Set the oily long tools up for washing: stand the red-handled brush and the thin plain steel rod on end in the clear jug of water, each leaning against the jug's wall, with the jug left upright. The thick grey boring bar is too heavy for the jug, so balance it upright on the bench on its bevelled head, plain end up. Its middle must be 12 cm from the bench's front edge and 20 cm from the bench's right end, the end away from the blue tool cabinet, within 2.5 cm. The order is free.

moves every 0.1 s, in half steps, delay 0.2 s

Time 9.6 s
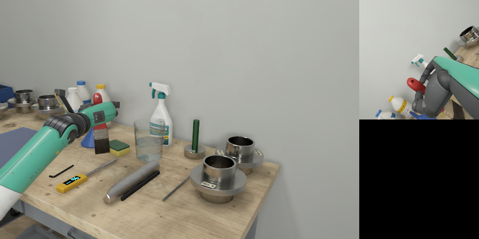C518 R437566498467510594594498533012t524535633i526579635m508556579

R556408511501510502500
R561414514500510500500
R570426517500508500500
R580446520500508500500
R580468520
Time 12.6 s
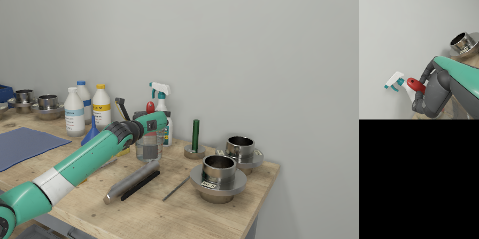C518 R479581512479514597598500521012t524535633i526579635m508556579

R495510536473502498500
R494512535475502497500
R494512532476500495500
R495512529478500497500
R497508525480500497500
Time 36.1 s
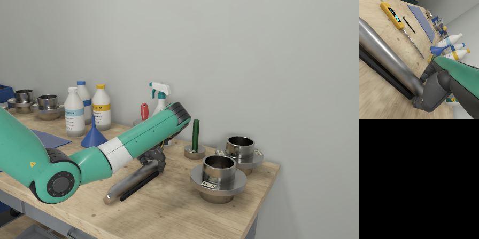C518 R484621486518593533413500550022t521527653i523585655m509554593

Rt500509499i501490498m500500499
Rt502519496i503481494m500499496
Rt502527494i504475491
Rm500500496
R500500500t502526493i504474491m500500496
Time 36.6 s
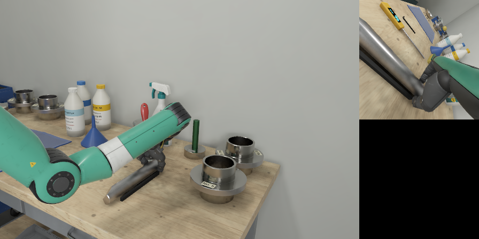C518 R484621486518593533413500550019t522529653i523581655m509554591

R500498500m500500496
R499490498502500499500m500500496
R498476494505500496500
R496458491506500495500m500500496
R496444488508502494500
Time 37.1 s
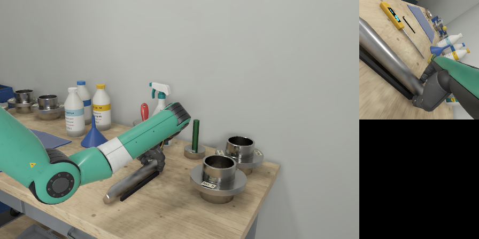C518 R483620486519592533413500550018t522530653i523581655m509554585

R502434483512504493500m500500496
R504420472512508493500
R514420459511516492500m500501498
R524432452510524493500
R533450447508530494500
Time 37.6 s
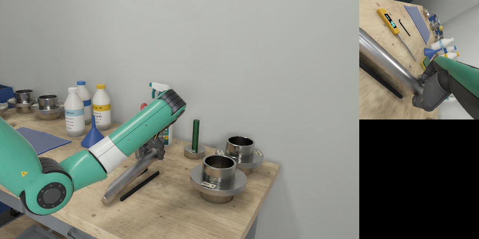C518 R485603480529587541418501557018t522530653i523581655m509554579

R536464445505534496500
R536476445503534498500
R537486447502536499500
R535492446500536500500
R532494443500536500500
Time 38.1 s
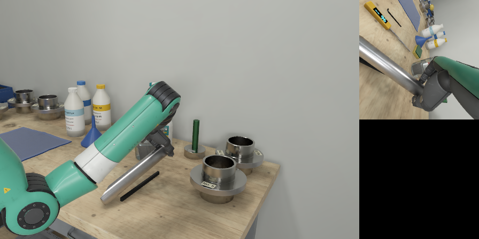C518 R496595465543584533440500580018t522530653i523581655m509555579

R529496443500536500500
R527498442497536500500
R522498440497536500500
R517498437498536501500
R514498436498536501500
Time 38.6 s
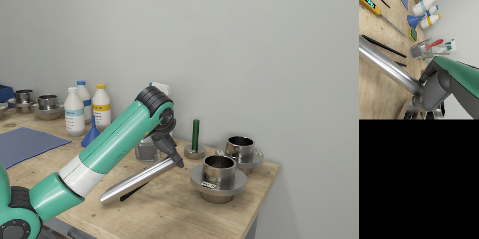C518 R505596448552584516470500595018t522530653i523581655m509555579

R512500436498536501500
R507500437498536501500
R501498439498536501500
R498498441500534500500
R499496443500530500500
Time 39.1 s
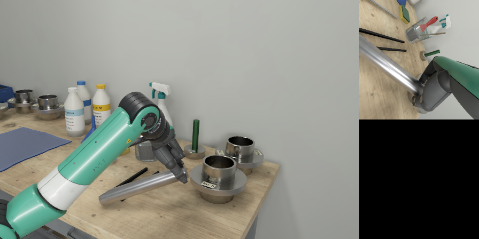C518 R508597430553585498504500600018t522530653i523581655m509555579

R512494446498526501500t500526493m500501499
R528494451498522501500
R548490461499514498500
R562490473499506498500
R563490480t500526493
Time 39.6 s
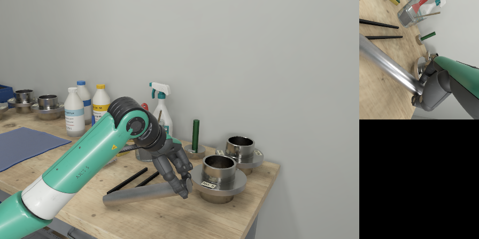C518 R512598416551585487525500597019t524529653i523581655m509556578

R558488484
R553488487
R549490488
R540490490
R536488491
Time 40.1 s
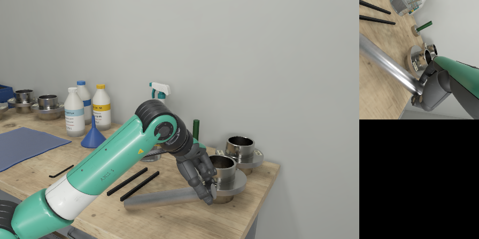C518 R527598411550585486527500596019t524529653i523581655m509556578

R531488491
R525488493
hold
R507488500
hold
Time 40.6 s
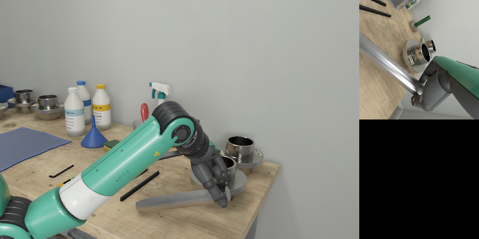C518 R535598409550585486527500596019t524529653i523581655m509556578

hold
R512492493
R526492488
R540490483
R544490482
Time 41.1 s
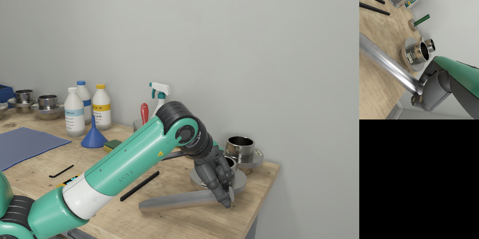C518 R538598407551585486527500596019t525529653i523581655m509556578

R541492481
R538492484
R530492487
R527490489
R521492491
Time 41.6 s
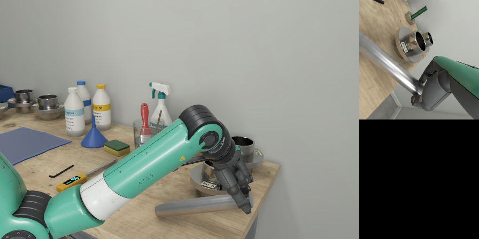C518 R548598403551585486527500596019t525529653i523581655m509556578

R515488494
R500476500498500494500
R484462505497500490500
R469448509495500484500
R458440514493500480500
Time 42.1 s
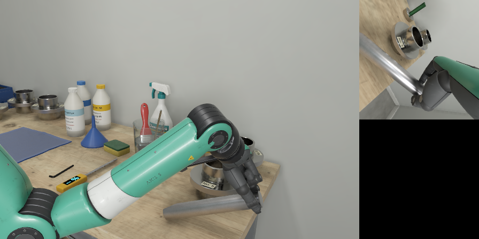C518 R551594402554583485527500596019t524529653i523581655m509556578

R447436520491500479500
R439436522490500477500
R431442522491500474500
R427448523489500473500
R427456523489500473500
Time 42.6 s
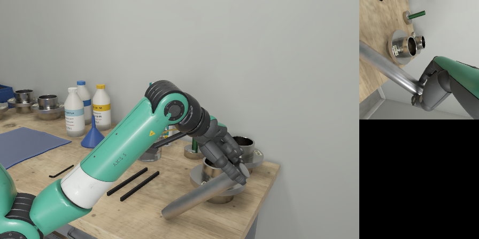C518 R538577406572567479527501596019t524530653i523581655m509556578

R430464523489500473500
R434474522491500474500
R440480520489500476500
R444484519490500477500
R448488517493500478500
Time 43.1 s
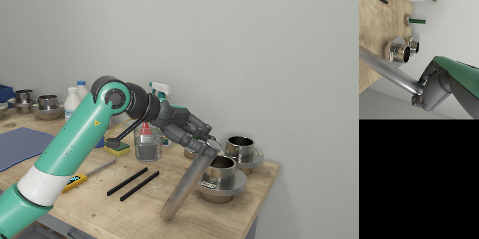C518 R523567411585545474528502596018t524530653i523581655m509556578

R451492515491500479500
R454494515491500479500
R458498514493498480500
R461498512495498484500
R466500511495500486500
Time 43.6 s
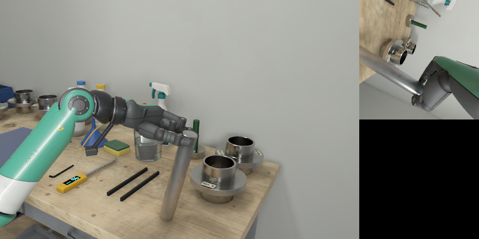C518 R508563416593522471529503596018t524530653i523581655m509556578

R470500510495500486500
R473500508496500488500
R475500507496500488500
R480500507496500491500
R484500505497500492500
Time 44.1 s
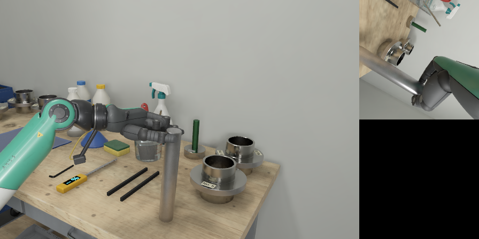C518 R500563418595509471529504596018t524530653i523581654m509556578

R488498504498500494500
R490498503499500496500
R494498502
R497498500499500498500
hold
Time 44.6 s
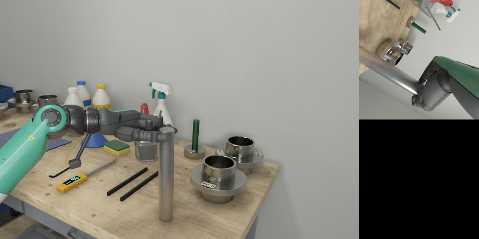C518 R497563420595503470530504595018t524530653i523581654m509556578

hold
Rt499513497i502487497
Rt499500500i500499500
Rt500499500i500501500
Rt500498500i500501500
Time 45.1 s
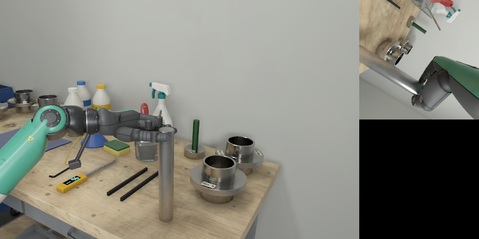C518 R497563420595503470530504595018t524530653i523581655m509556578

Rt500498500i500501500
Rt500497500i500502500
R498502501t499492500i499510499m500499505
Rt498488500i498517499m500498509
Rt498486500i498520499m500499510
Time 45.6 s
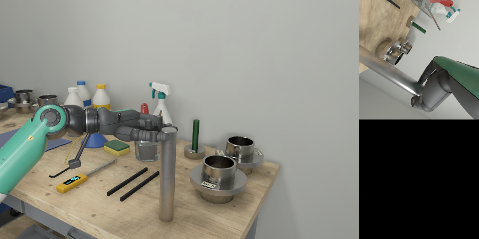C518 R497563420595503470530504595025t524526653i523586655m509556578

Rt499492500i500511500m500500509
Ri500503500
Rm500500504
hold
Ri500499500
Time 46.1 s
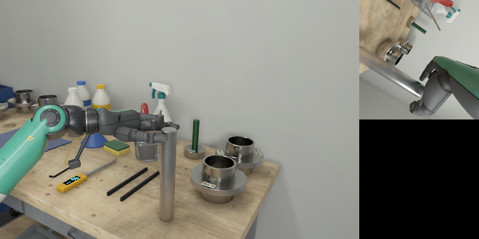C518 R497563420595503470530504595046t522513653i521604654m509554591

R500498500t499500500
R500496500
R500488503
R498476507
R493462518
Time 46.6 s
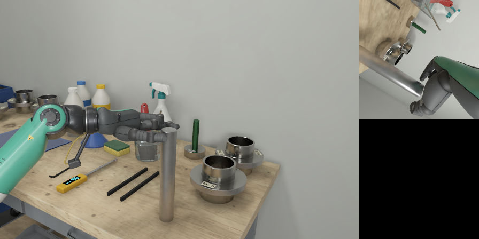C518 R497562420595503470530504595046t521512653i521603654m509554593

R487450530
R481446544
R475446559
R473452563
R475460559
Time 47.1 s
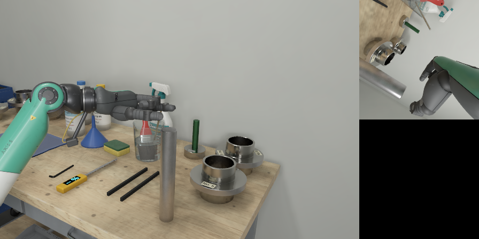C518 R493550428595503470530504595046t521512653i521603654m509554593

R480468550
R485474539
R491484524
R496494511
hold
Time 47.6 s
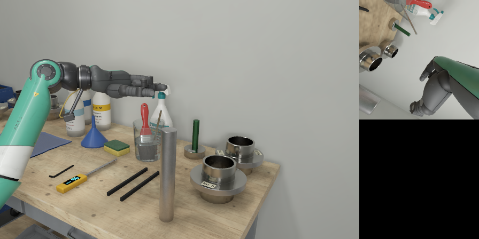C518 R487541442595503470530504595046t521512653i521603654m509554593

hold
hold
hold
hold
hold
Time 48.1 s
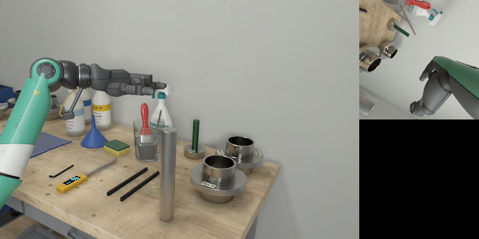C518 R487541443595503470530504595046t521512653i521603654m509554593

hold
hold
hold
hold
hold
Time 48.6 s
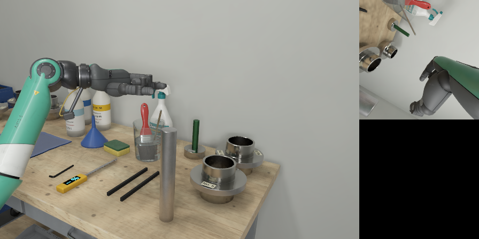C518 R487541443595503470530504595046t521512653i521603654m509554593

hold
hold
hold
hold
hold
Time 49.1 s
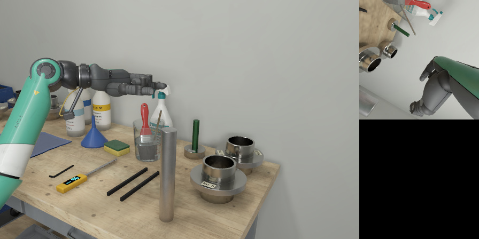C518 R487541443595503470530504595046t521512653i521603654m509554593

done
